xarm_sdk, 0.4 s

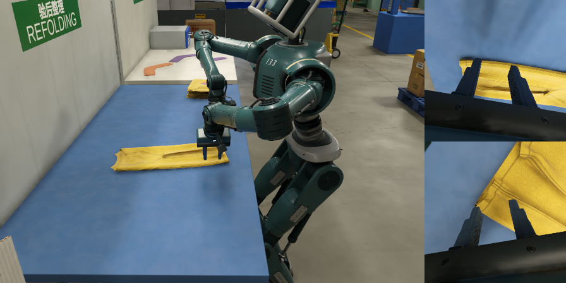R 291 -75 865, -1 15 -99, 62 78 11, 40. L 335 136 877, 0 -39 -92, 100 -2 1, 41. Base. Camera 451 1260 1477, -9 -90 -43, -99 11 -1
right.set_servo_cartesian([291.4, -75.1, 865.4, 173.6, -5.4, 142.0])
right.set_gripper_position(313)
left.set_servo_cartesian([335.0, 136.2, 877.1, 179.6, 22.7, 88.8])
left.set_gripper_position(313)
base.move(0.0, 0.0, 0.0)

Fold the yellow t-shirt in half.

right.set_servo_cartesian([293.7, -85.3, 864.5, 171.6, -10.5, 128.7])
left.set_servo_cartesian([316.7, 119.7, 870.9, 180.1, 23.8, 89.0])
base.move(-0.2, 0.1, 0.0)
